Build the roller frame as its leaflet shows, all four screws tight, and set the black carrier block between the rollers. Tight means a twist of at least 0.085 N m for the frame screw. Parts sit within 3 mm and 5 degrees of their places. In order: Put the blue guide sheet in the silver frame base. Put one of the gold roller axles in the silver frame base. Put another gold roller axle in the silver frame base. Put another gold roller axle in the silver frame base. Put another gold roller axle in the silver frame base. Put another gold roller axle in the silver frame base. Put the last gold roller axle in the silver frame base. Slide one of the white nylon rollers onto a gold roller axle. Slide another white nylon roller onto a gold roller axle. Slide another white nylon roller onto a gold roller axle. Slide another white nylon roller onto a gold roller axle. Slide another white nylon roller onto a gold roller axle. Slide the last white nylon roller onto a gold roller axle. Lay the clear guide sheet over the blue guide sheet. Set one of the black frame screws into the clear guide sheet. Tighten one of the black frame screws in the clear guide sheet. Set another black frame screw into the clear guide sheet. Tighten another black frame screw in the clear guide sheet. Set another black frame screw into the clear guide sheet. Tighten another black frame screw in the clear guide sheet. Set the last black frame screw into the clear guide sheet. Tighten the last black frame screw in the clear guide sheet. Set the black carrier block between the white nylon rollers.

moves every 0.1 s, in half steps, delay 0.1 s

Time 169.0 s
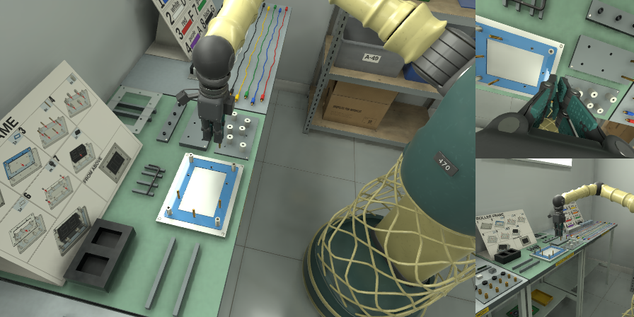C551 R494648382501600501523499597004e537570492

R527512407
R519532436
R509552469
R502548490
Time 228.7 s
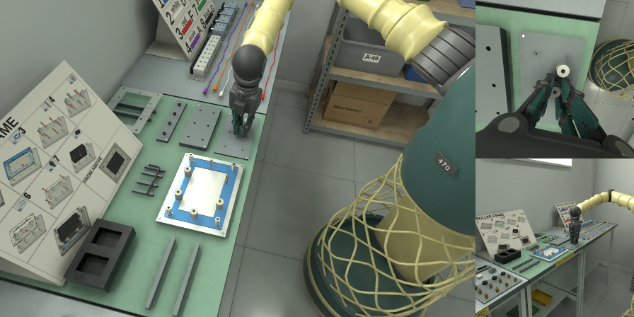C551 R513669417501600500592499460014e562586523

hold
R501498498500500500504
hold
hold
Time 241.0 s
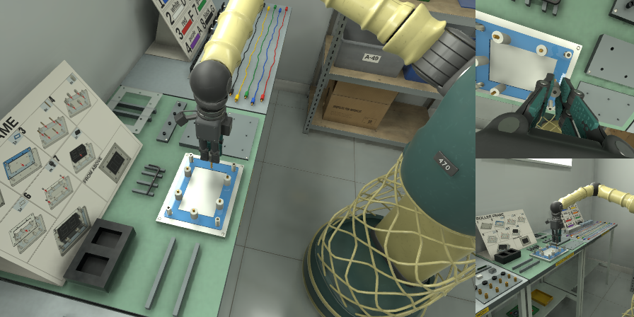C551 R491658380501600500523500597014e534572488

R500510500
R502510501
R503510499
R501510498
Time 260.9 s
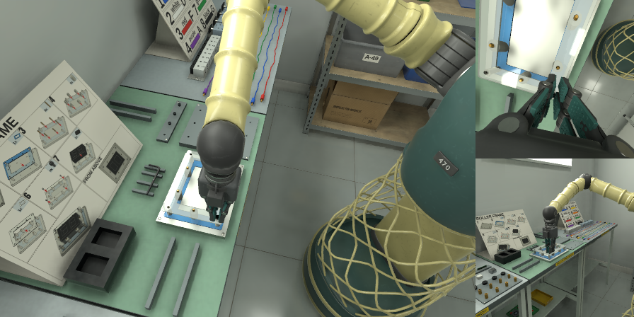C551 R498660338500600500596500471008e522557447

R510502491500598500500
R508502491501600498500
R507504488501602498500
R506504487500602500500
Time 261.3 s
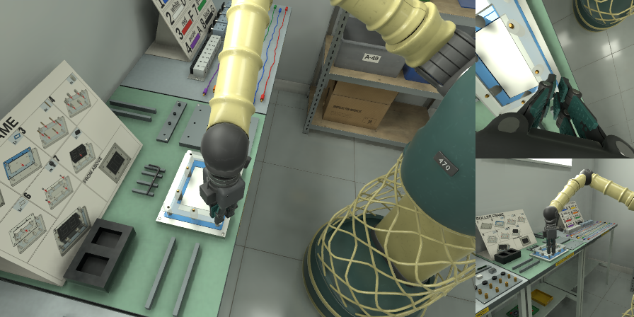C551 R500660337501600500540500408008e525548441

R503504488500604500500
R501504487500606500500
R498504488500606500500
R498504488500606500500
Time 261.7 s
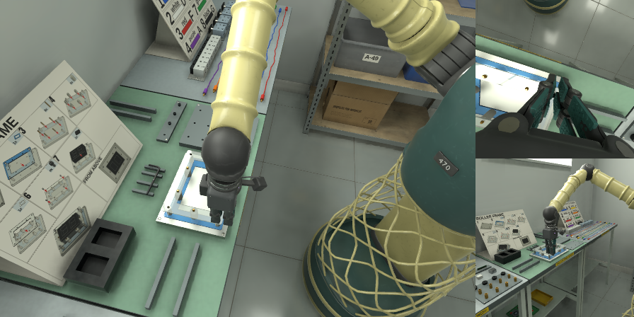C551 R500660334500600500461500408008e528540433

R496504489501610498500
R495504491501610498500
R494504493500592500500
R497504497502570501500
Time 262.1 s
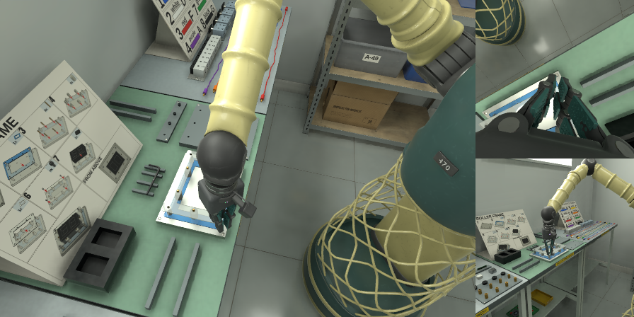C551 R498660332501600500407501463008e533532424

R498504499500540500500
R503504499500514500500
hold
R503504499
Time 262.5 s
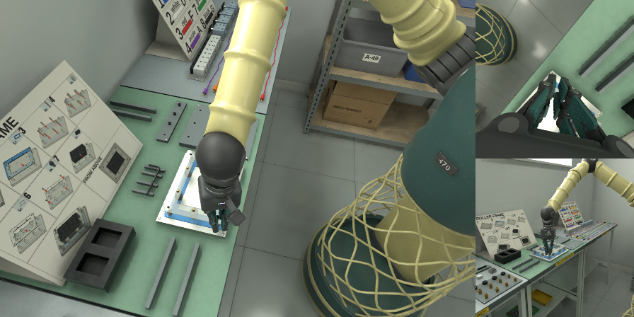C551 R497660332500600500402500480008e534529421

R501500498500500500500
hold
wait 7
R500500500500500500514
R500500500500500500510
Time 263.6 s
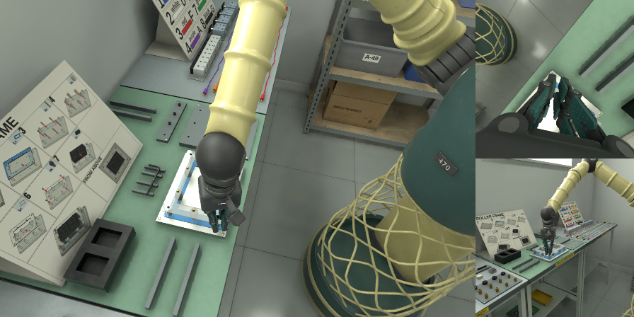C551 R497660332500600500402500480008e534529421

hold
hold
R503500499500484500500
R506500501501460498500
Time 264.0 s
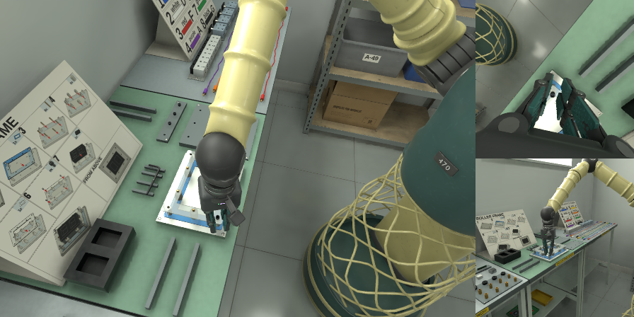C551 R497660332500600500402500479018e534529421

R507502503501432498500
R508502506498406499500
R508500508498394499500
R507500509500392500500
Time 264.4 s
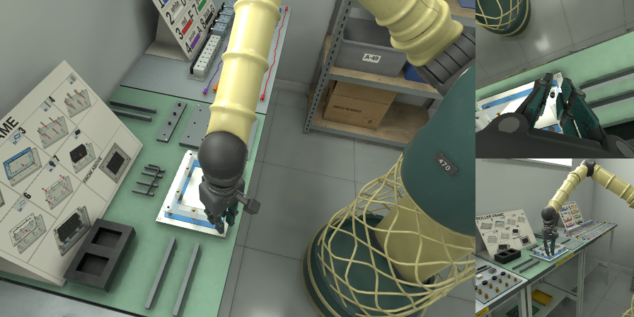C551 R499661333501600500438501421018e529538430

R505500509500392500500
R502500510498394499500
R500500511498394499500
R500500511500396500500
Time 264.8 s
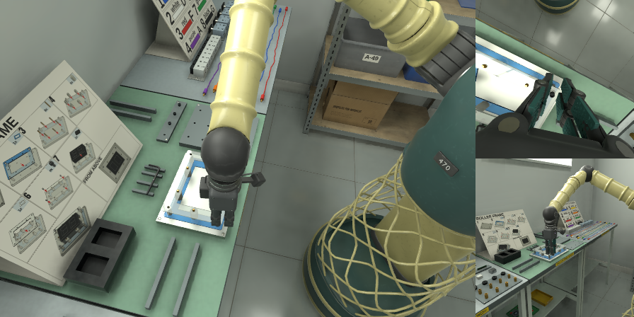C551 R500661336501600500516500401018e526546439

R499500508500398500500
R495500507498398499500
R492500508500398500500
R491500507500400500500
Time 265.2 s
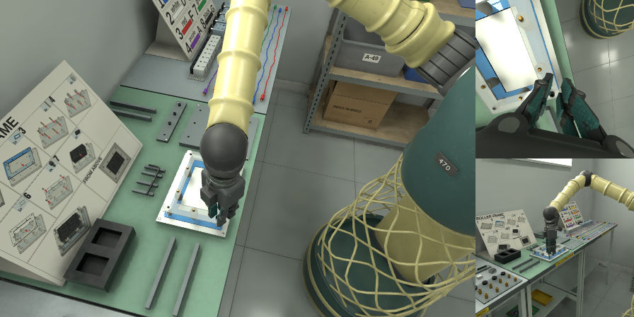C551 R499661337501600500575499434018e524552444

R492500503500402500500
R491500500500402500500
R489500500500402500500
R490500498498402499500
